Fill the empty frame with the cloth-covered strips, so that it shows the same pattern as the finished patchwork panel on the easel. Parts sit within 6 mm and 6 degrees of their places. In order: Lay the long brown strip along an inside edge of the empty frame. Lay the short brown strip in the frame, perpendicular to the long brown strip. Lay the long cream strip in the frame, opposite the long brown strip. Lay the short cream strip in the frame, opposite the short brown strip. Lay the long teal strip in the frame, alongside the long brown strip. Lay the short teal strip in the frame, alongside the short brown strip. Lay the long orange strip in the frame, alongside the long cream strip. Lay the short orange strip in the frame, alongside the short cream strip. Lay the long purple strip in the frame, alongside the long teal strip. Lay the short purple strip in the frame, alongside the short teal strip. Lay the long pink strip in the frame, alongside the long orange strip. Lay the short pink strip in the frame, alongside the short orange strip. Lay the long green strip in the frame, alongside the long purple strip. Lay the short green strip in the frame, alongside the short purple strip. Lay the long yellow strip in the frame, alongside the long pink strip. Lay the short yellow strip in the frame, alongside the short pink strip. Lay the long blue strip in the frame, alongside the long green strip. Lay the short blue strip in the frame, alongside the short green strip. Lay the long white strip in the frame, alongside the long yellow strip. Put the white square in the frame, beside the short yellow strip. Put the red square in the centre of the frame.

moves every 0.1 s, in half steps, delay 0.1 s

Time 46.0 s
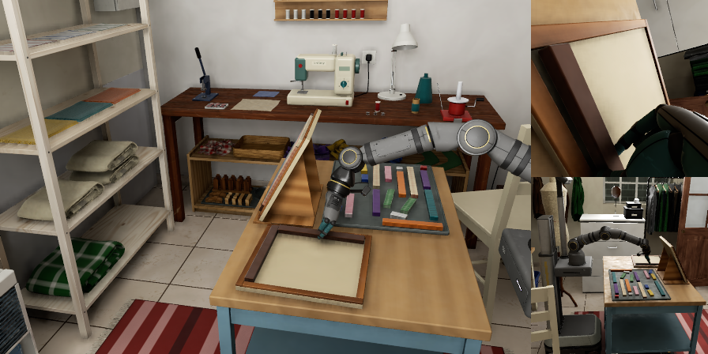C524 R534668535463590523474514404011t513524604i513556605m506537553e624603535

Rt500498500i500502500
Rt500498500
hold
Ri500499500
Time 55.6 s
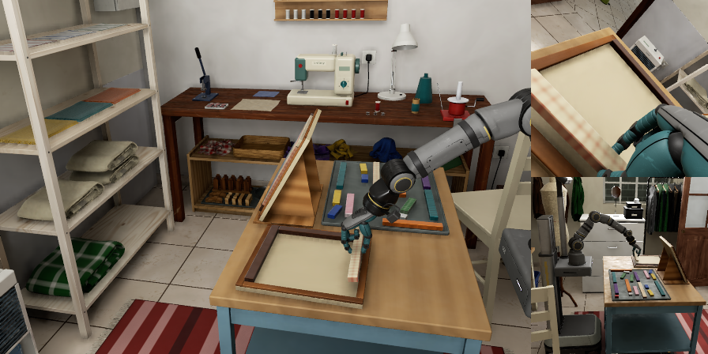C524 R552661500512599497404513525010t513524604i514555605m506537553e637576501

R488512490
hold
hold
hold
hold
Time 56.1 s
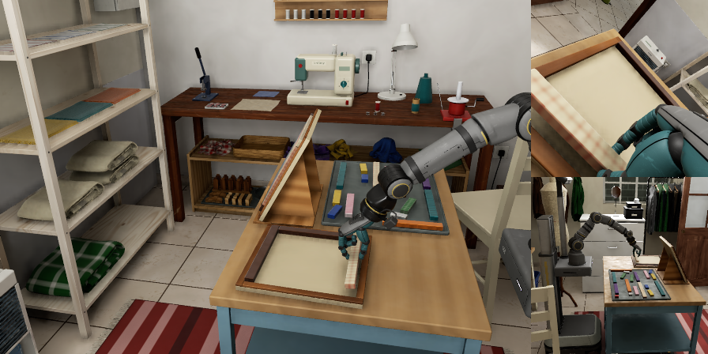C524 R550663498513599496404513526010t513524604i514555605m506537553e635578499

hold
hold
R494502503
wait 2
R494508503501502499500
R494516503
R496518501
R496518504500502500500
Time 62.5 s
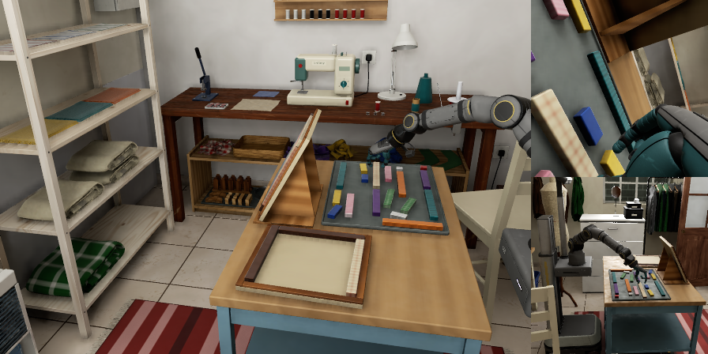C524 R593662639506592540402498520017t513519604i513560605m505536562e656596559

hold
hold
hold
hold
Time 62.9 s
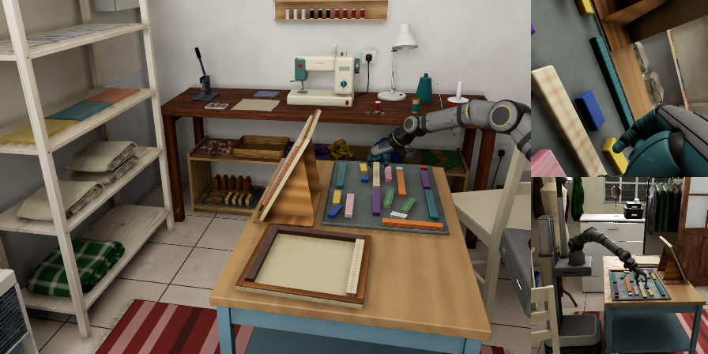C524 R594664641506591541402498519017t513519604i513560605m505536562e656598560

R494514503
R493526504500502500500
R493534504
R494534503
R497530503
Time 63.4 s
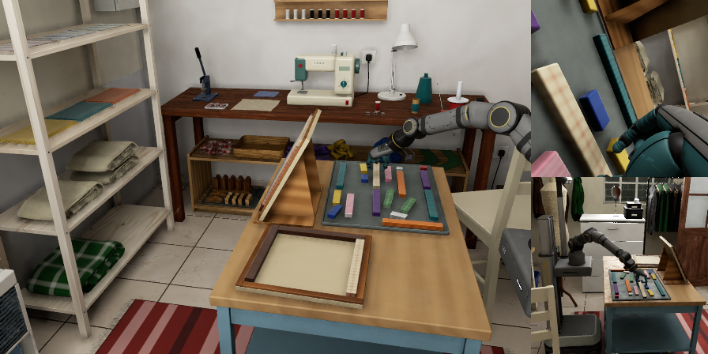C524 R594666641506591541402498520017t513519604i513560605m505536562e656599561

R496524504
R496518504
hold
hold
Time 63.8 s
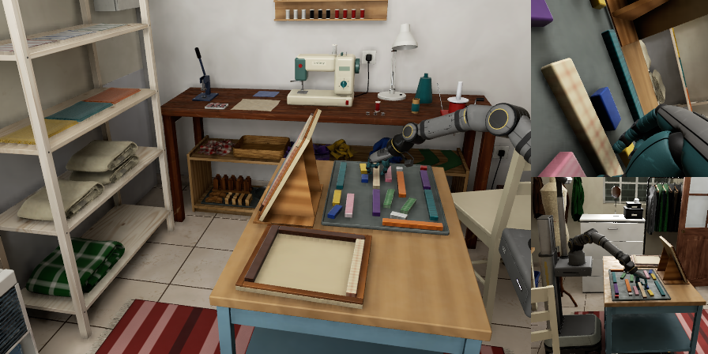C524 R594670641506591541402498520017t513519604i513560605m505536562e656601561

Rt500502500i500497500
Rt500504500i500495500
Ri500495500
Rt500504500i500495500
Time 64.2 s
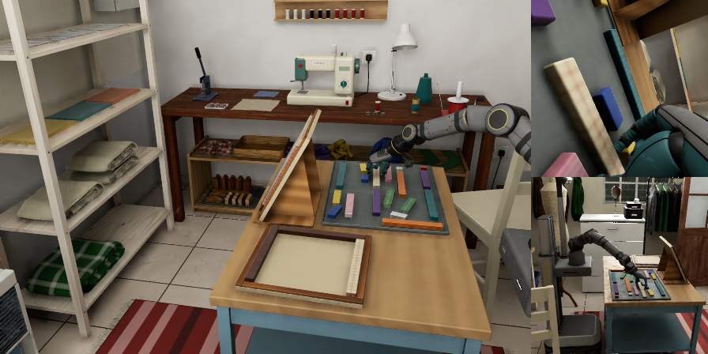C524 R594671641506591541402498520013t513521604i513557605m505536562e656601561

Rt500504500
Rt500502500i500496499
Rt501507498i502491497m500500498
Rt501512496i502487495m500500497
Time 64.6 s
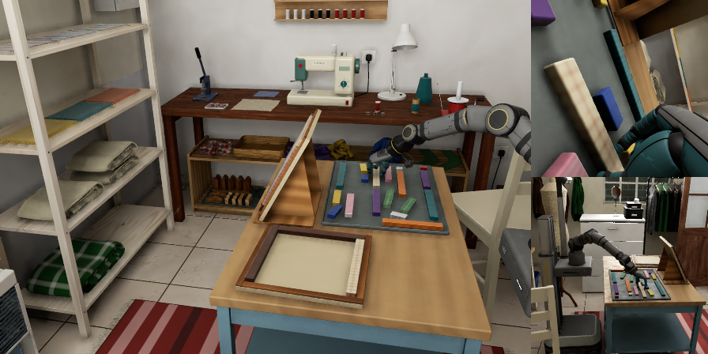C524 R594671641506591541402498520011t513522605i512555606m505536562e656601561

R497500506t501513496
R496490504t501514496i502488496m500500497
R496474501i502488497m500500497
R493456487500494503500
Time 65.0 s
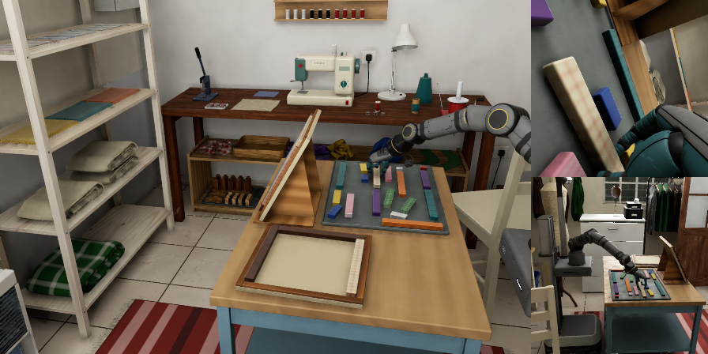C524 R594670641506591541402498520010t513523604i513553605m505537559e656601561

R489442467500488503500m500500497
R481444433500478506500
R475456400500472506500
R471474377500468506500m500500498
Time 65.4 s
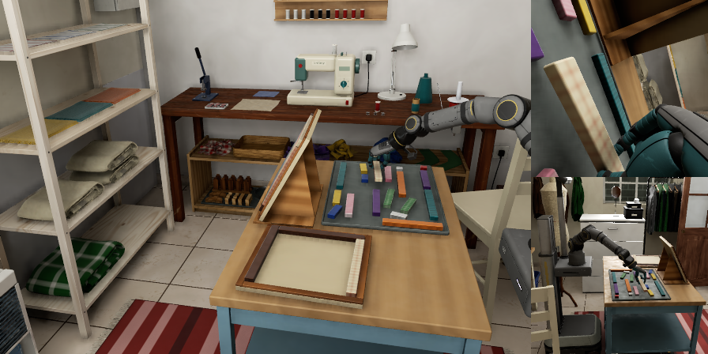C524 R592661634501591541401495513010t513523604i513554605m506537555e659594559

R467486364500466506500
R466496360498466507500
R466500357498464507500m500501499
R466502357498464507500
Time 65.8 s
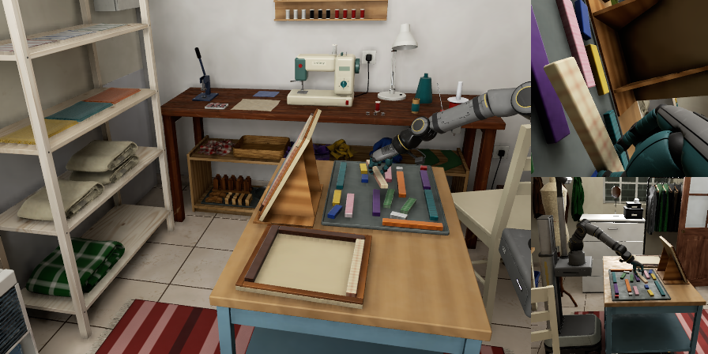C524 R587658612490591541400492495010t513523604i513554605m506537554e666585554

R464504359498464507500
R461504358497464506500
R457504360495464507500
R454504360495464507500
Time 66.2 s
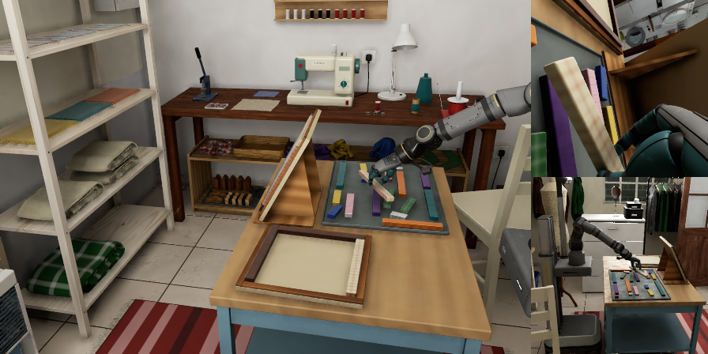C524 R582658589479590538404488475010t513523604i513554605m506538553e672581552

R451504362495464507500
R447504364495466507500
R443504368494466505500
R438504369494464505500
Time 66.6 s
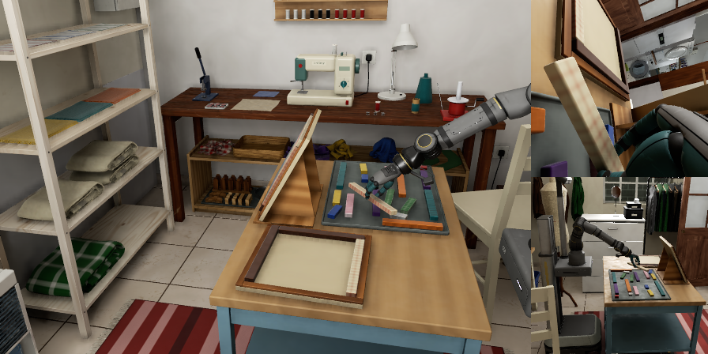C524 R574658566469590531411484457010t513523604i513554605m506538553e673581552

R436504372494464505500
R430504371494464505500
R427504374494466505500
R423504375494466505500
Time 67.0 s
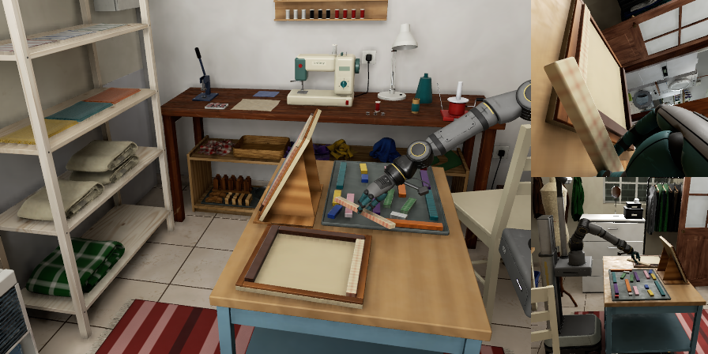C524 R564658545461589522422480441010t513523604i513554605m506538553e666584553

R420504378494466505500
R417502381494466505500
R412502382493464507500
R410502385493464507500e434528482
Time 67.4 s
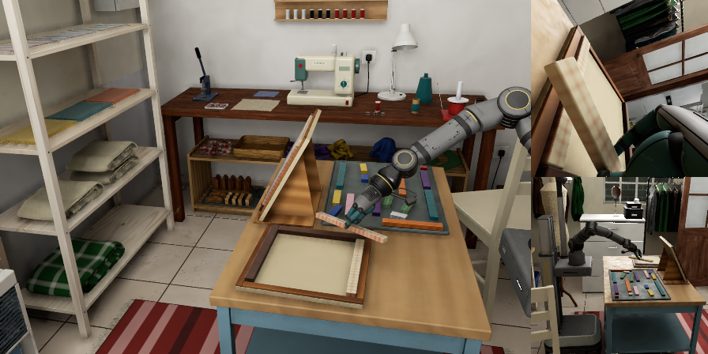C524 R551658525455589512435477428010t513523604i513554605m506538553e654589553

R407502387494466505500e430532475
R404502387493466504500e426534465
R404504387493466504500e425544460
R402506389493466504500e424550450
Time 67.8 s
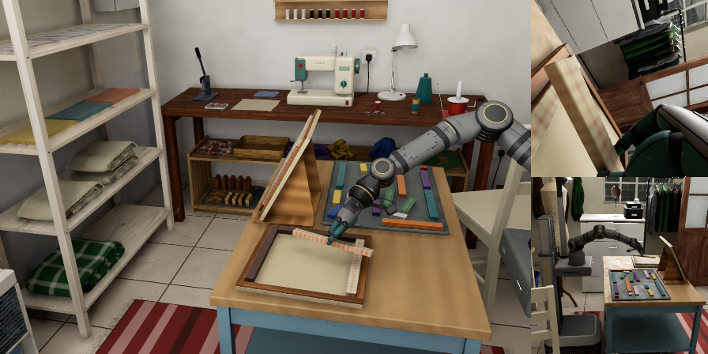C524 R535658504452588498453472416010t513523604i513554605m506538553e634599546

R402508392493466504500e425554436
R409512402493470504500
R418516415493474504500
R437522438494482503500
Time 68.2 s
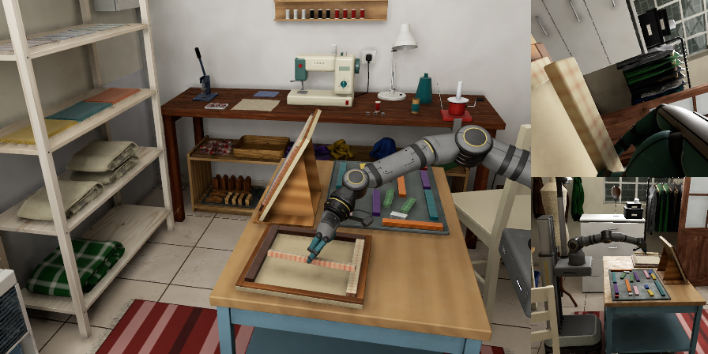C524 R522659489452587487467469411010t513523604i513554605m506538553e623609537

R453524459497488503500
R468518478497494503500
hold
hold
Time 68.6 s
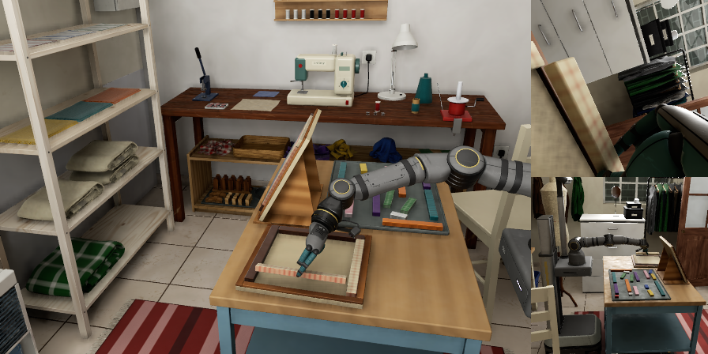C524 R517662481452586482474467409010t513523604i513554605m506538553e616619526

hold
hold
R489504502499498496500
R491508503499496493500
R491512503
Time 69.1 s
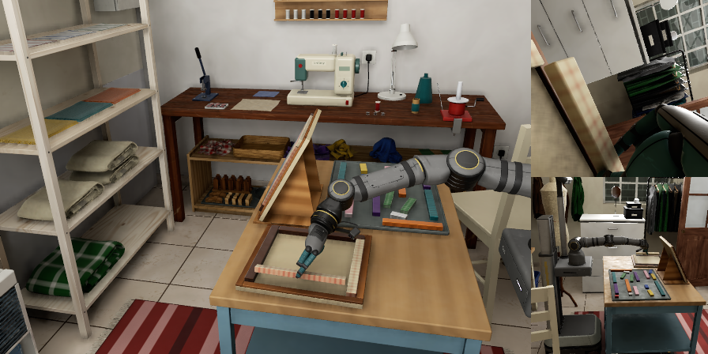C524 R517663481453586482475467409010t513523604i513554605m506538553e615620525

R489514502
R483512502
R479510503
R480514502499500501500
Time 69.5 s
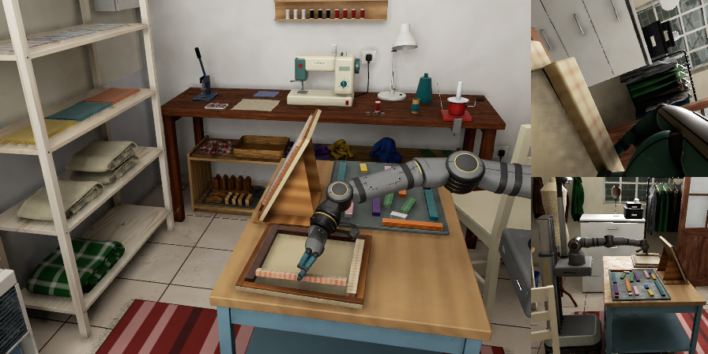C524 R517664481455587481475467409010t513523604i513554605m506538553e615622524

R484516504500500503500
R489520502500500506500
R490520501t501510498i501490497
R490514501501500504500t500503499i500497499
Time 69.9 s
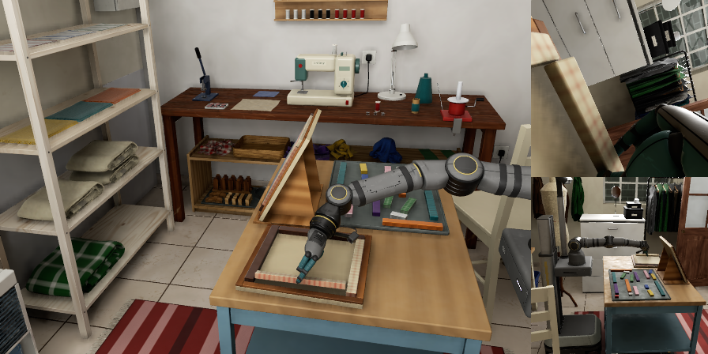C524 R517667481453586481476467409010t513523604i513554605m506538553e615623524

Rt500499500i500501500
Rt500499500i500501500
Rt500498500i500502500
Rt500498500i500502500
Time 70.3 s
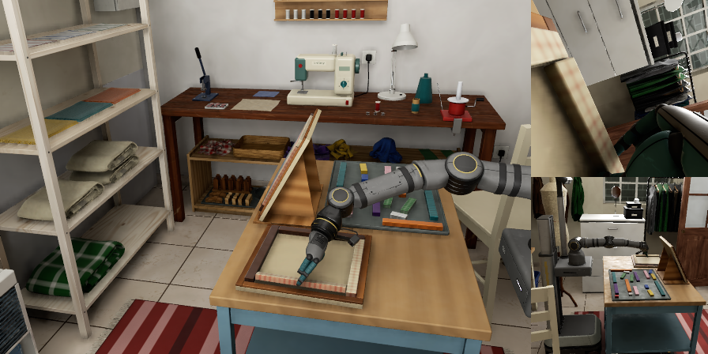C524 R517668481452586482476468408013t513521604i513556605m506538553e615623525

Rt500497500i500503500
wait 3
Rt500498500
R487500501t501498500
R486496499
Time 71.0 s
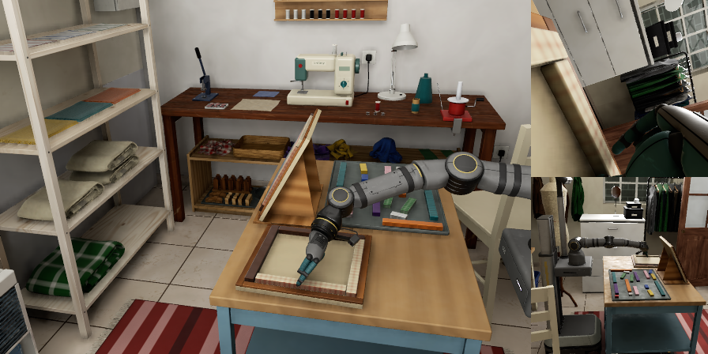C524 R517668481452586482476468408016t513519604i513559605m506538553e615623525

R485496492
R483498488t500501500i500501500m500499503
R484500485m500499506
R483502488m500499506
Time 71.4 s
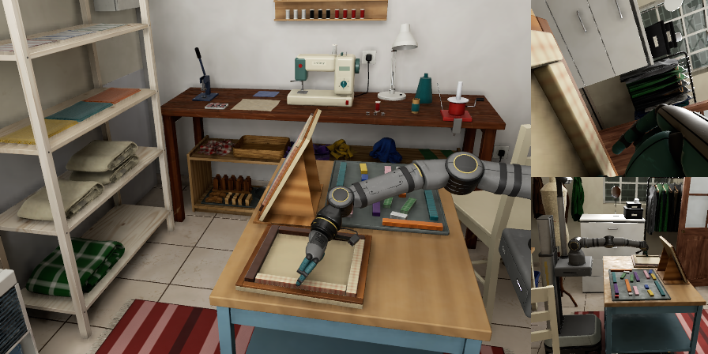C524 R517667480452586482476468408018t513518604i513559605m506537555e615623524

Rm500500505
Rm500500502
R486502499
hold
Rt499501501
hold
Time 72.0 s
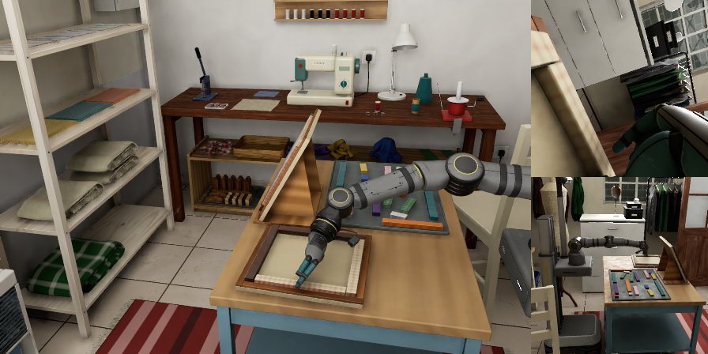C524 R516667478452586482476468408018t512518605i513560605m506536560e614623523

hold
Rt500502500
R486504499
Rt500502499
hold
Rt500503499
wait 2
R490502507497500500500
R491498514t501503500
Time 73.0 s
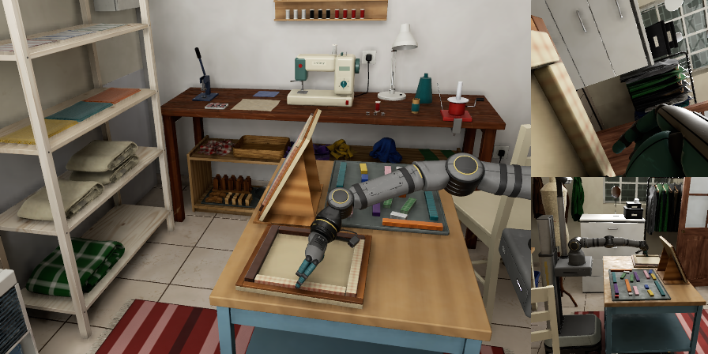C524 R516667478452586482476468408018t512518604i513560605m506536560e614623523

R492484515
R494468520499504499500
R503458535500512494500t500499500m500500501
R515458563500522492500t500498500m500500502
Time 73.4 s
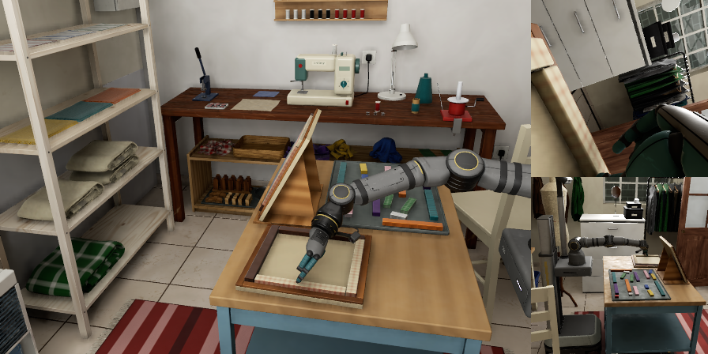C524 R517663481452586482474467409015t513521604i513560605m506536560e616619527

R532468593500530489500
R544478615501536486500
R550490628501540483500
R552496632501542483500
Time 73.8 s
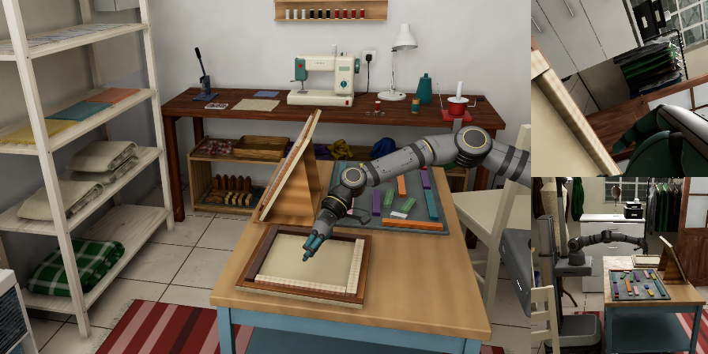C524 R523658495455589490458469415017t513519604i513560605m506536562e622609536

R550502634499544484500
R549502635499544484500
R547502636496544484500
R547500636496542484500
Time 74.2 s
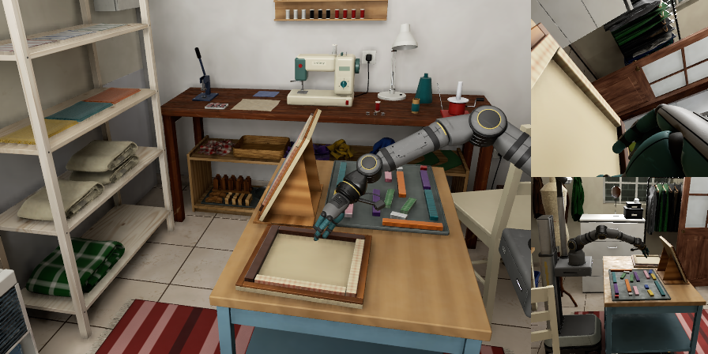C524 R533658517461592500436474428017t513519604i513560605m506536562e633598544

R546500638495542486500
R543500637495542486500
R540502640494544484500
R539502642492544486500
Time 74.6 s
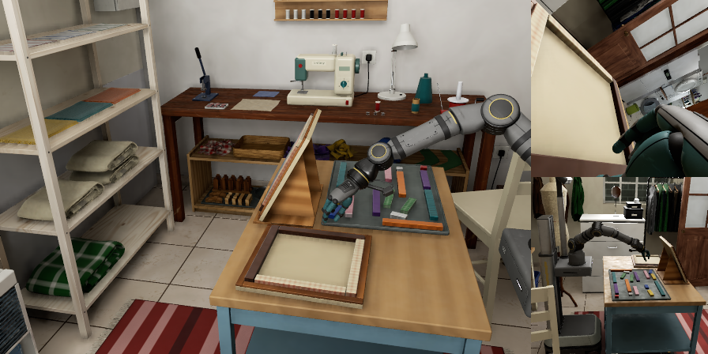C524 R542658539470595506419478446017t513519604i513560605m506536562e642592548

R537502643491544487500
R536500644492544488500
R533500644492544488500
R533500644490544490500
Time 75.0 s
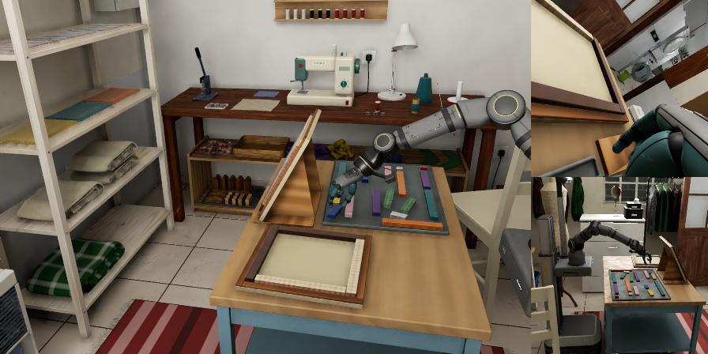C524 R549658561479597508407482468017t513519604i513560605m506536562e647589549

R531502646488544490500
R531504646488544490500
R530506647489544491500
R529510643489542491500
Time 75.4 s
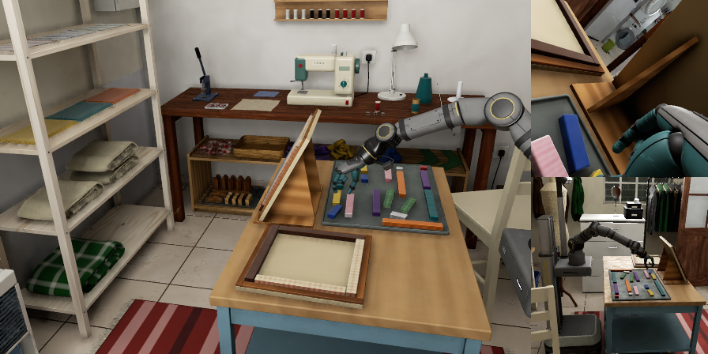C524 R555658584486599505401487493017t513519604i513560605m506536562e648591551

R526516631489538494500
R520522613490534495500
R514528583493526498500
R506528557496518498500
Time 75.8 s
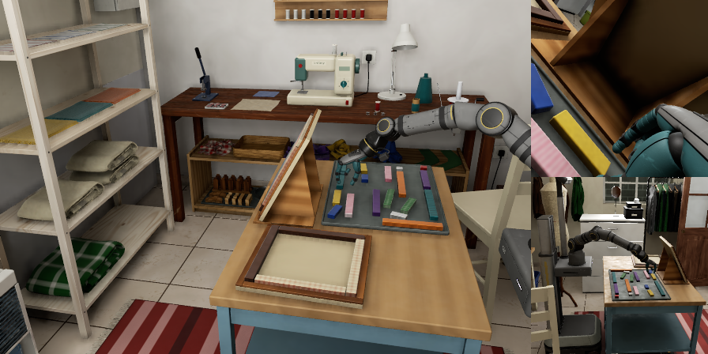C524 R561661604490600502401490514017t513519604i513560605m506536562e645598554

R500522533
R497514517
hold
hold
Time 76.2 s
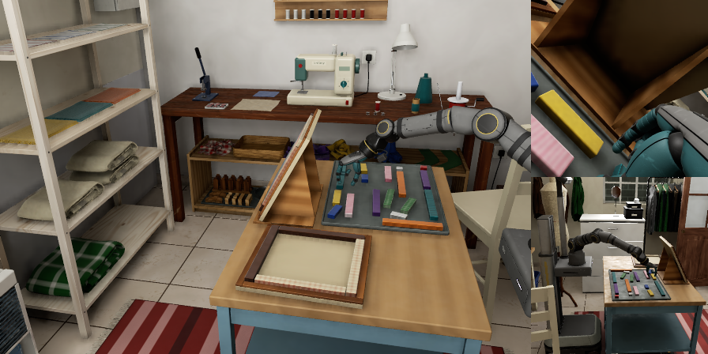C524 R562664608491600501402491520017t513519604i513560605m506536562e644602556

hold
hold
B500496500
B500484500
B499468500
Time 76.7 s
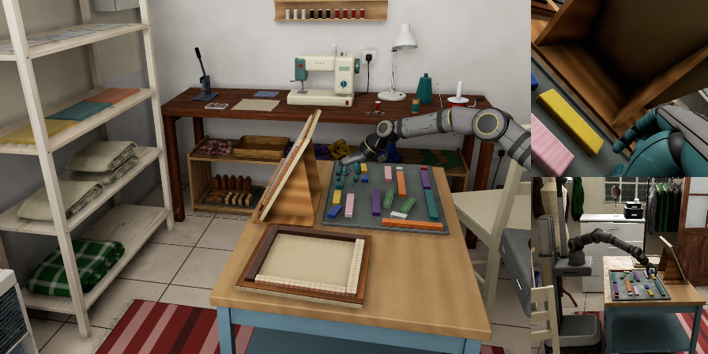C524 R562664609491600501402491520017t513519604i513560605m506536562e644602557

B499454500
B499447500
B499447500
B498453500
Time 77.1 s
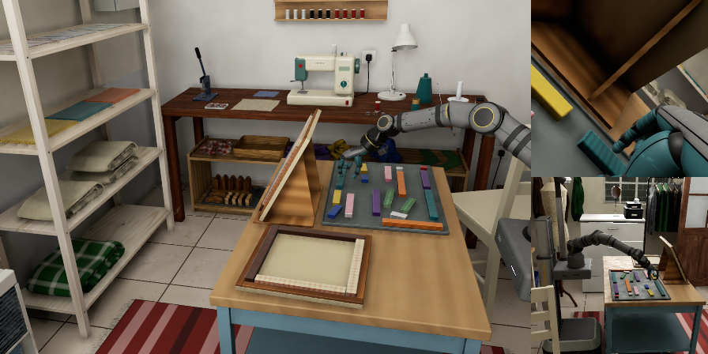C524 R566664626491600501402491520017t513519604i513560605m506536562e648602573

B499464500
B500480500
hold
hold
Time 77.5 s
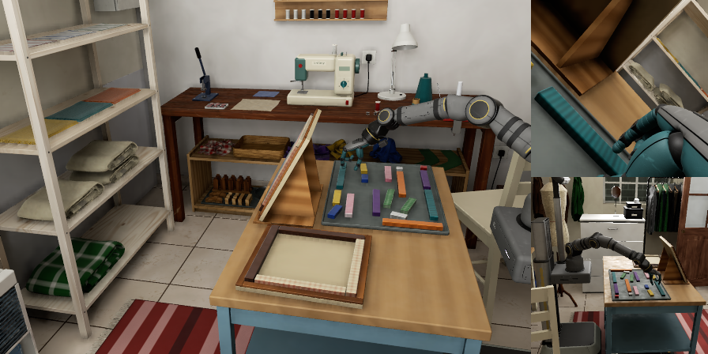C524 R570664641491600501402491520017t513519604i513560605m506536562e652602588

hold
hold
hold
hold
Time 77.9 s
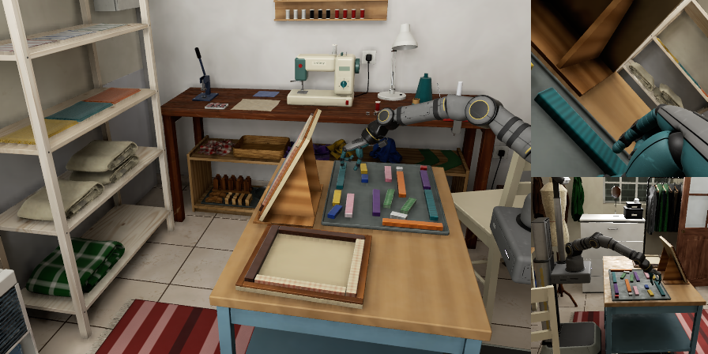C524 R570664641491600501402491520017t513519604i513560605m506536562e652602588

R481506509
R470510512
R458518514500502497500
R455522517
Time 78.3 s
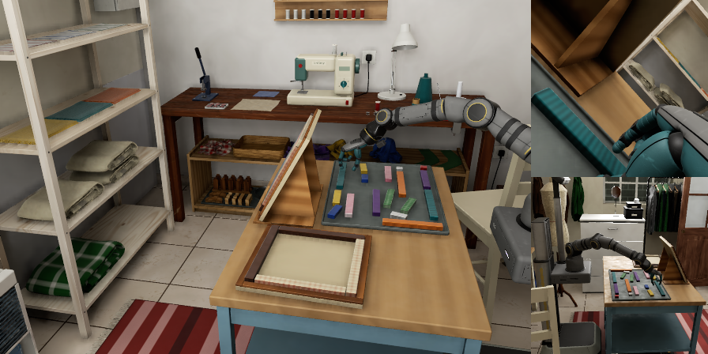C524 R567664641491600501402491520017t513519604i513560605m506536562e650604588

R464526514
R477530513
R485528511
R490524510
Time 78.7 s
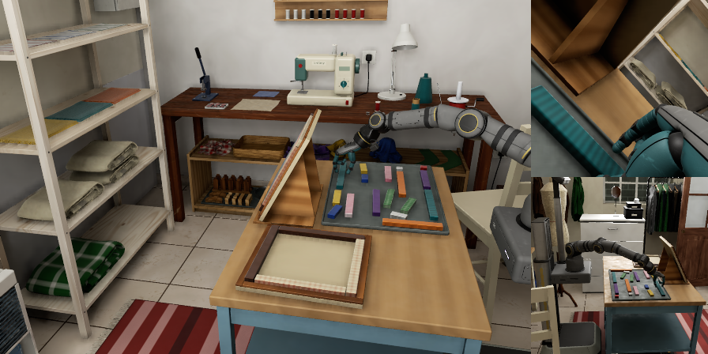C524 R563669642492600501403492521017t513519604i513560605m506536562e645612588

hold
R491510508
R491506508
Rt500502500i500497500
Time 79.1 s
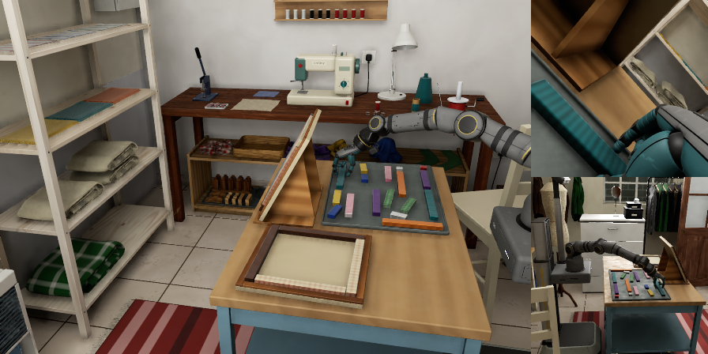C524 R563670642492600502403492521017t513519604i513560605m506536562e645613588

Rt500505500i500494500
hold
Rt500504500i500495500
Rt500501500i500498499
